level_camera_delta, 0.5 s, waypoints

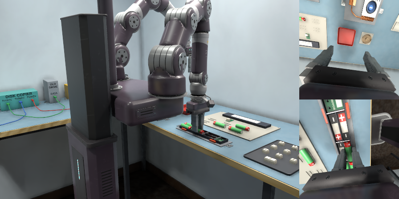R 199 407 1086, 0 100 0, -82 1 -57, 21. L 186 195 1454, 0 100 0, -56 0 83, 94. Base. Camera 431, -1 24 97, 100 3 0

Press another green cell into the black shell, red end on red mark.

R543478529500500500505 L500500500500500500500 B500500500
